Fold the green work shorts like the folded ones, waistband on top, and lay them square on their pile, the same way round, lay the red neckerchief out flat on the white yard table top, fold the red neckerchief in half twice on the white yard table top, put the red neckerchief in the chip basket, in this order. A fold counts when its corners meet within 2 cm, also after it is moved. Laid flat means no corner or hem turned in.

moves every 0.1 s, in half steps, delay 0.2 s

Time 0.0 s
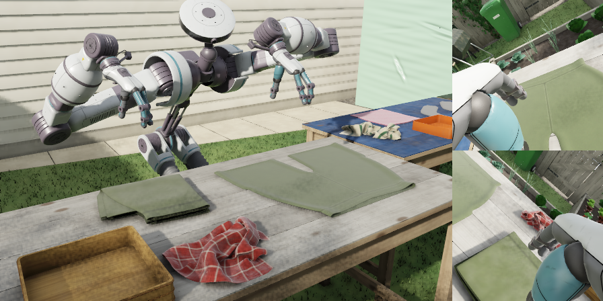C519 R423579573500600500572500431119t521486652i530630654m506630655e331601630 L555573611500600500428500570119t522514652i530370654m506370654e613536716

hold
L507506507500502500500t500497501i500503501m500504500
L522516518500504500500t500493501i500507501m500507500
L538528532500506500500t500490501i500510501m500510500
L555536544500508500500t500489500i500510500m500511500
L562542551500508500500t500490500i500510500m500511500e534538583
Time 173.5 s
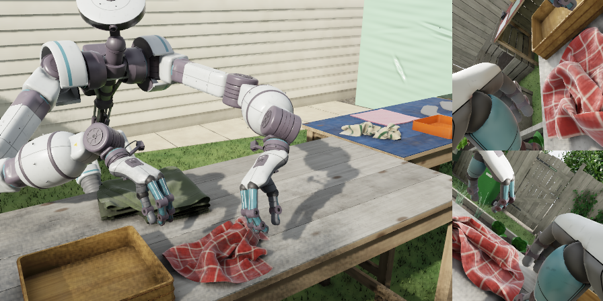C519 R453618475526593472561462431046t521525653i530591655m506591654e314613531 L517619464520592466569511571044t521474653i530409654m506409654e512567610

L498506496
L498502499
hold
hold
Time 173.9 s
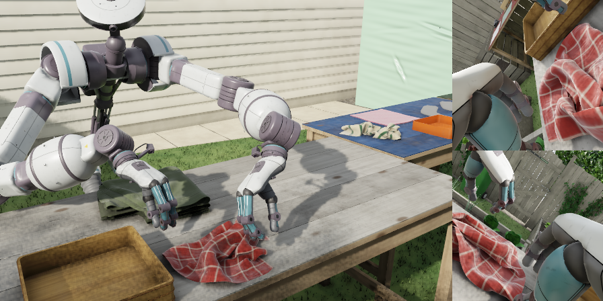C519 R455621475523593470557462427046t521525653i530591655m506591654e319617532 L516621461521591464574510567044t521474653i530409654m506409654e508569607

R502502497503502502500 L498502496
R507502493508504506500e519488487 L495506489
R513504489513506509500 L491512481
R514504488516506512500 L491516479
R514508488518508513500 L491516479
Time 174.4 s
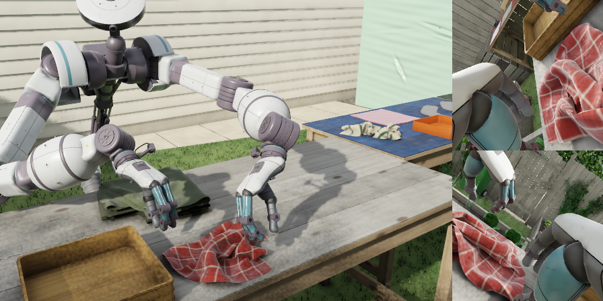C519 R455621475521594472556465425046t521525653i530591655m506591654e321616531 L516621461521591464574510567044t521474653i530409654m506409654e506569606

R512508486517508514500 L492516480498502499500
R511510488515508513500 L493516483
R510512490516508512500 L493518485
R510518490516508512500 L493522485
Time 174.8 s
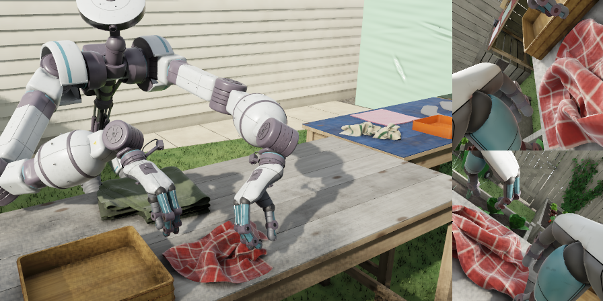C519 R457623473512598483555479419046t521525653i530591655m506591654e330613528 L514624456521591463574510567044t521474653i530409654m506409654e500570600

R510528490515506510500 L492528484
R510532490513506509500 L493532485
R506534495511504505500 L494528488
R503526495508502503500 L497520493
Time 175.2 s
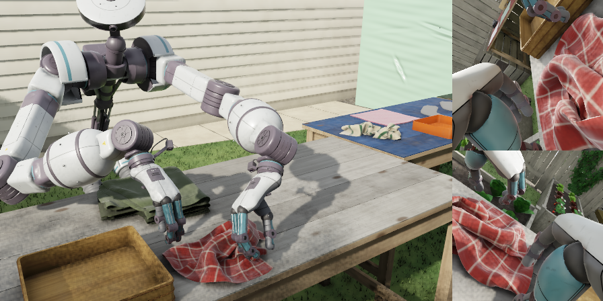C519 R459626471503600493552493415046t521525653i530591655m506591654e338612526 L512629454521591463574510566044t521474653i530409654m506409654e493571595

R501520498505502503500 L500514497
hold
hold
R498500499
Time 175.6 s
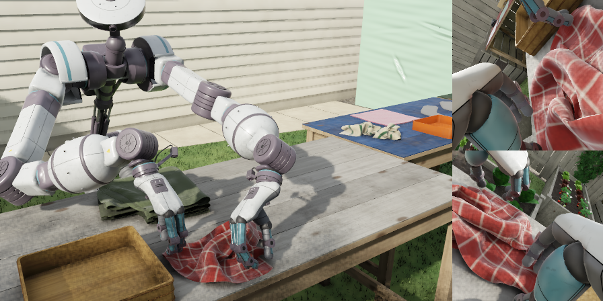C519 R460632470500600500550500413046t521525653i530591655m506591654e342613526 L511634452521590463574510566044t521474653i530409654m506409654e486571591

L500500500
hold
R500504500 L497504500498500499500
R501510498 L496508499497500498500
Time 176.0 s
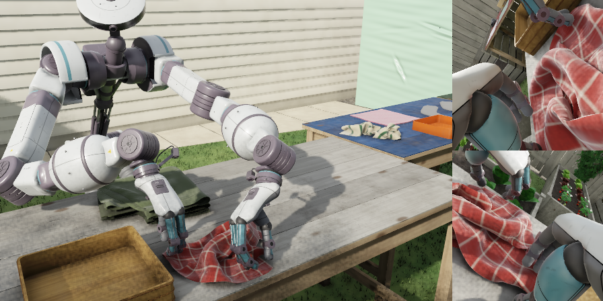C519 R460633470500600500550500413046t521525653i530591655m506591654e342613526 L512634452521590463574510566044t521474653i530409654m506409654e485571591

R501516498 L494514501495500497500
R502516497 L491514499495502497500
R500516497 L494514501495502497500
R501510498 L495508497
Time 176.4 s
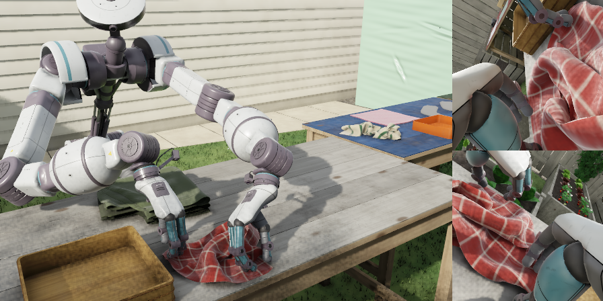C519 R460635470500600500550500413046t521525653i530591655m506591654e342614527 L511636452523589461574510566044t521474653i530409654m506409654e489574594

R500508500 L501508498
R500506500 L502506497
R498508499
R501508498501500498500
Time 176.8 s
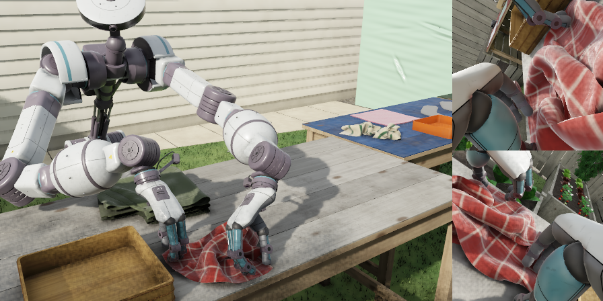C519 R460637470500600500550500413046t521525653i530591655m506591654e342614527 L510637451523588459575510565044t521474653i530409654m506409654e490576595

R501508498 Lt500501500
R500508500 L501508498
R500508500
hold
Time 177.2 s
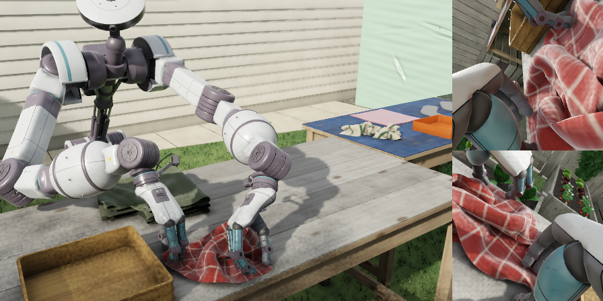C519 R460638470500600500550500413045t521525653i530591655m506591654e341615528 L510637451524588459575510565044t521474653i530409654m506409654e489575594

R501510498i500499500 Lt501501501
hold
Lt501501501
R500508500m500499501 L501510498
hold
Rt501500500 Lt502502500
R501510498i500500499
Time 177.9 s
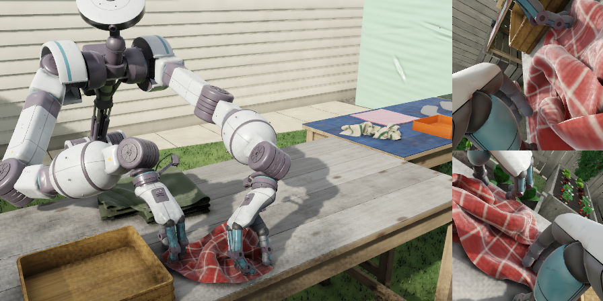C519 R460638470501600500550500413045t521525653i530591655m506591655e341615528 L510637451524588459575510566045t521475653i530409654m506409654e488575594

L503508500
hold
Ri500500501
Ri500500501m500501500
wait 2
Rt501501500 Lt503501500
Rm499501500 L501510498503498500500
L501510498504496498500
